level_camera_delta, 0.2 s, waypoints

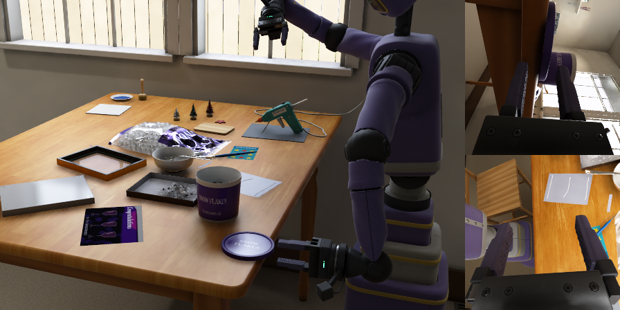R 104 255 1603, -11 57 -82, -93 22 28, 68. L 110 579 1028, -96 1 28, -1 -100 0, 31. Camera 580, 0 34 94, 100 -1 0

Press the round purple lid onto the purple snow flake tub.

R500500500500500500500 L500501501500500499500
